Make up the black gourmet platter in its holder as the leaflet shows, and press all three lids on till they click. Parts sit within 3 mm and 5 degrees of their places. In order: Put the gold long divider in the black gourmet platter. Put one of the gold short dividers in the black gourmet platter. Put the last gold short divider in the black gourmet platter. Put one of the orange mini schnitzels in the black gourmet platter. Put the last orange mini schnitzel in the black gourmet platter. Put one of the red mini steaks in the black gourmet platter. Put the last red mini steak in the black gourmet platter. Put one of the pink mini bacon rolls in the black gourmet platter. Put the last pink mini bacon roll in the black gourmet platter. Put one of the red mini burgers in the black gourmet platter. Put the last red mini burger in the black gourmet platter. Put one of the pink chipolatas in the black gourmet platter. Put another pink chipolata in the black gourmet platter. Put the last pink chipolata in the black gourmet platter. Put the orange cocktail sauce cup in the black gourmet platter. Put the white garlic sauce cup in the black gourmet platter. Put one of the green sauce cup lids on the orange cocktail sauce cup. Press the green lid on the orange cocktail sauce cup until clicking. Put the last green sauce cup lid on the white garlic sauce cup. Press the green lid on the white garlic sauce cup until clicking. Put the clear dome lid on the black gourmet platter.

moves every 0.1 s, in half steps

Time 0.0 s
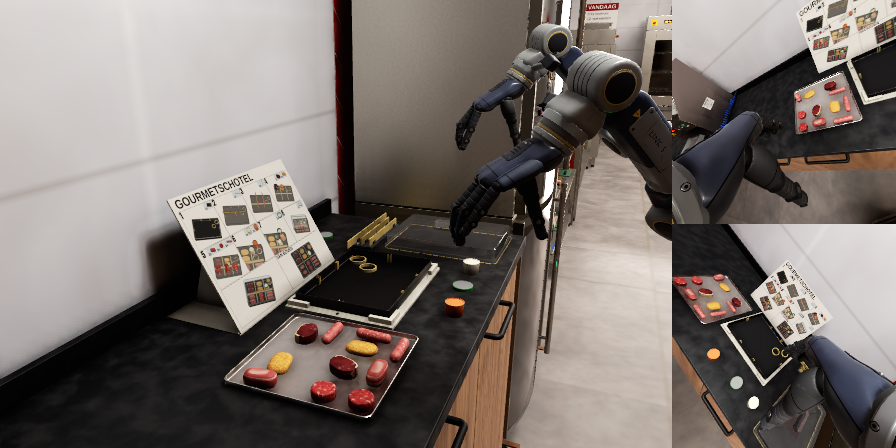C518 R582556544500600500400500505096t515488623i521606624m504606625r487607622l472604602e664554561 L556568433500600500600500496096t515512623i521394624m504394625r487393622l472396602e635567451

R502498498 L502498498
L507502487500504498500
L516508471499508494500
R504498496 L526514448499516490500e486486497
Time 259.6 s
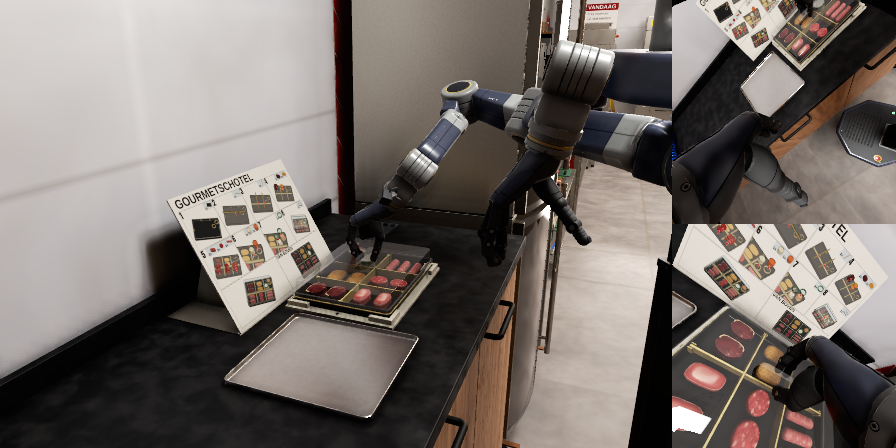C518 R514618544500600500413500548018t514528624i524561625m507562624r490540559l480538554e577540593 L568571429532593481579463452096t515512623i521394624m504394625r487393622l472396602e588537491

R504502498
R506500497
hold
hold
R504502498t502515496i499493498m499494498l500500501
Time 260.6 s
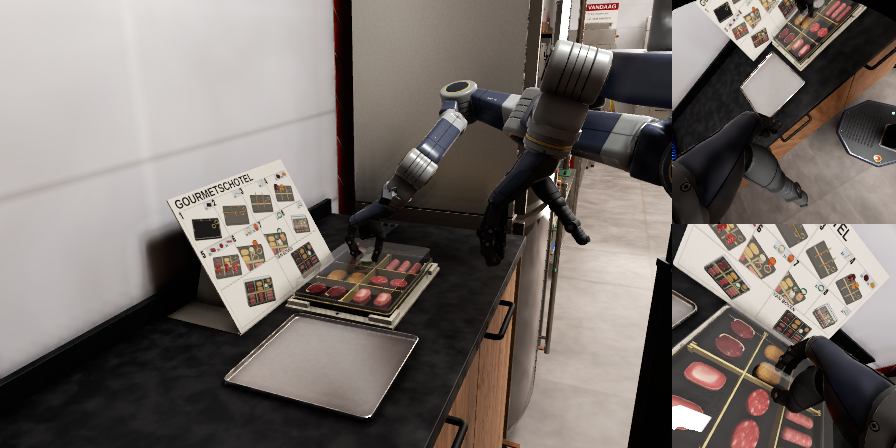C518 R514618544500600500412500548024t514526625i525564625m507565625r490540559l479538554e577539593 L568571429532593481579463452096t515512623i521394624m504394625r487393622l472396602e588537491

Rt500496500i499507500r500500504
Rl500501504
Rt501500500m499501500r500500504
Rr500500502l500500503
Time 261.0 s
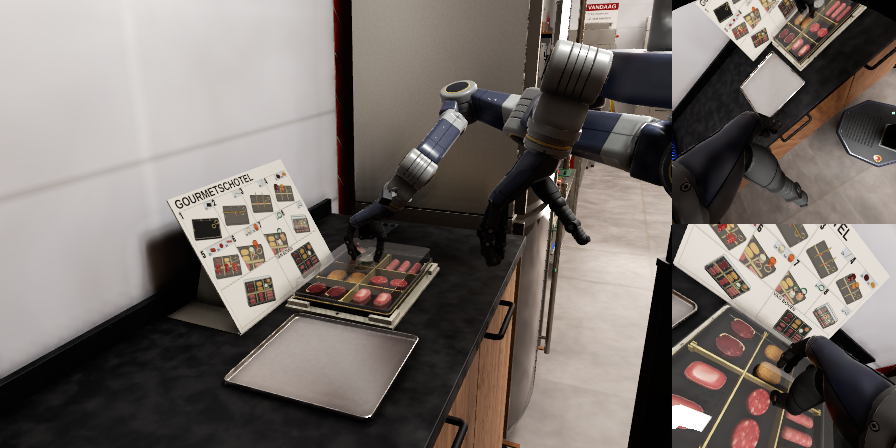C518 R514618544500600500412500548035t514521624i524571625m507571625r490540563l479539557e577539593 L568571429532593481579463452096t515512623i521394624m504394625r487393622l472396602e588537491

R502492498r500500502
R502482498t500501500r500500502l500500502
R504472498
R504464498e504474500
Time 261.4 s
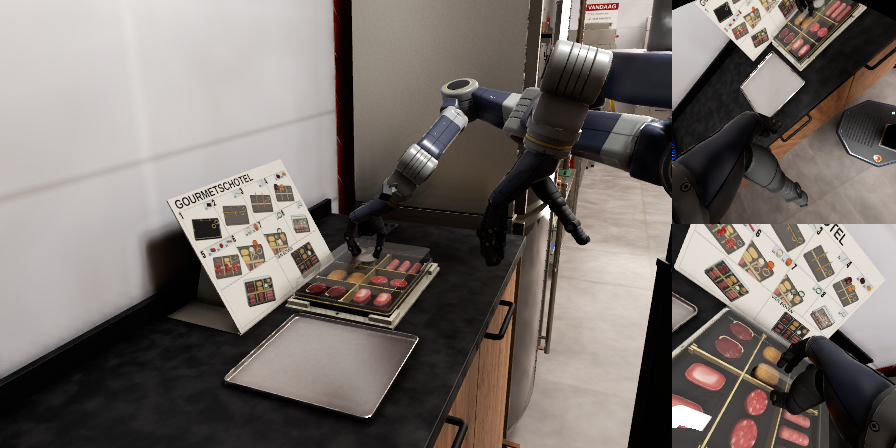C518 R515615544500600500412500548034t515522625i524571626m506571625r490540566l478539559e578538594 L568571429532593481579463452096t515512623i521394624m504394625r487393622l472396602e588537491

R512466495
R527472486
R546482476
R565486466e498492496
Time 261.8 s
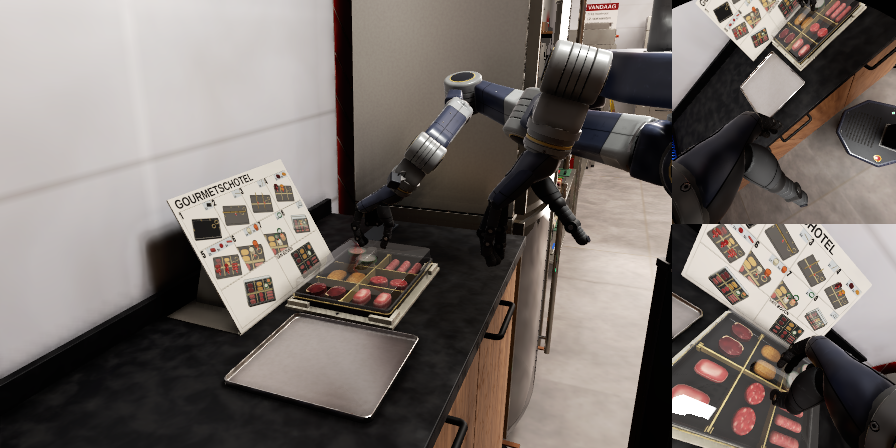C518 R520609541500600500412500548034t515522625i524571626m506571625r490540566l478539560e579534594 L568571429532593481579463452096t515512623i521394624m504394625r487393622l472396602e588537491

R575488461e491492491
R579488461e489498493
R573488464e485502489
R562490469e481502486
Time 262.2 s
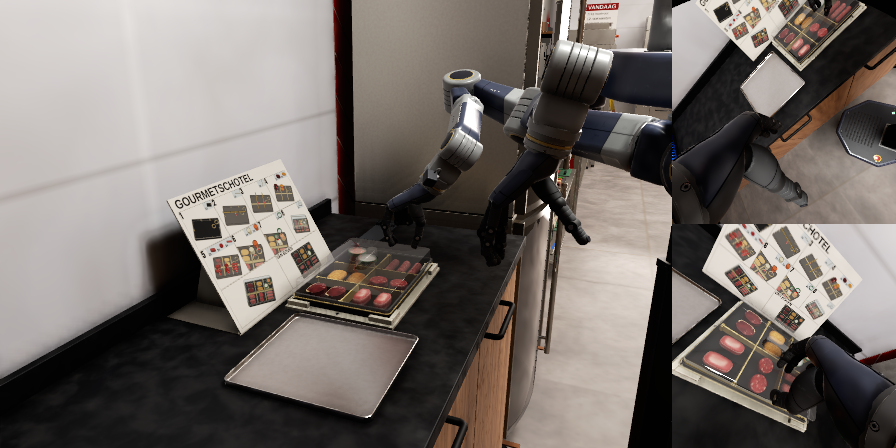C518 R535607534500600500412500548034t515522625i524571625m506571625r490540566l478539560e577533593 L568571429532593481579463452096t515512623i521394624m504394625r487393622l472396602e588537491

R546494476e481502486
R531496483
R517498490
R508498495
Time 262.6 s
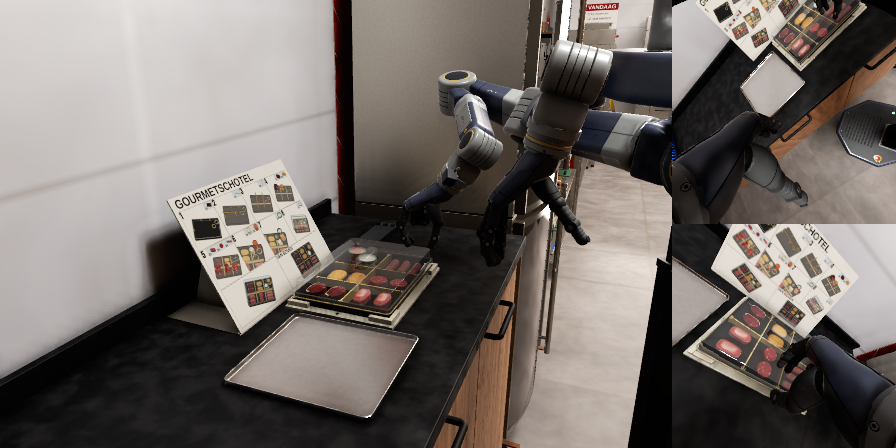C518 R543605529500600500412500548034t515522625i524571626m506571625r490540566l478539560e574533591 L568571429532593481579463452096t515512623i521394624m504394625r487393622l472396602e588537491

hold
hold
hold
hold
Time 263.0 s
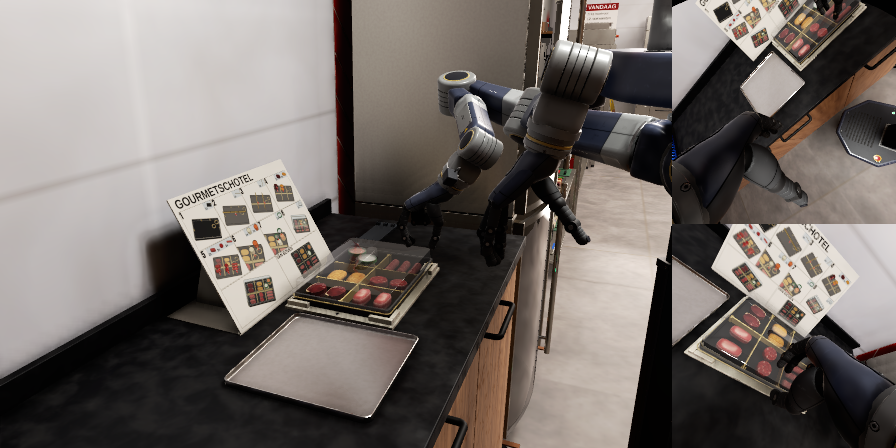C518 R543605529500600500412500548034t515522625i524571625m506571625r490540566l478539560e574533591 L568571429532593481579463452096t515512623i521394624m504394625r487393622l472396602e588537491

hold
hold
R504498498
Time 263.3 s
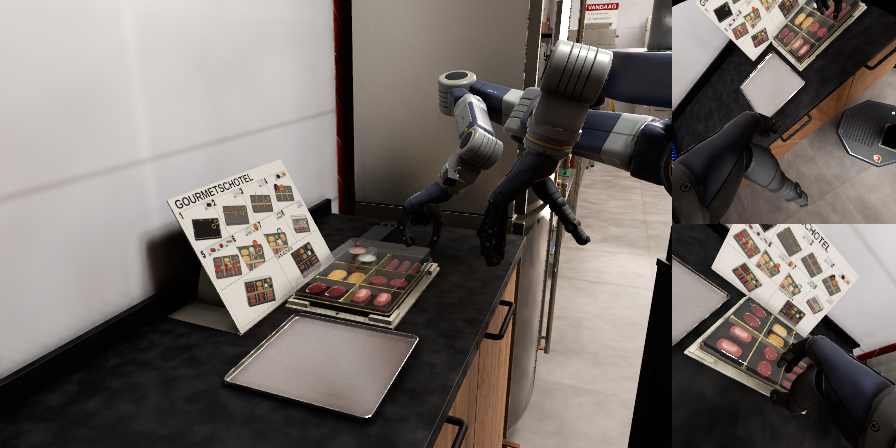C518 R543605529500600500412500548034t515522625i524571625m506571625r490540566l478539560e574533591 L568571429532593481579463452096t515512623i521394624m504394625r487393622l472396602e588537491

done
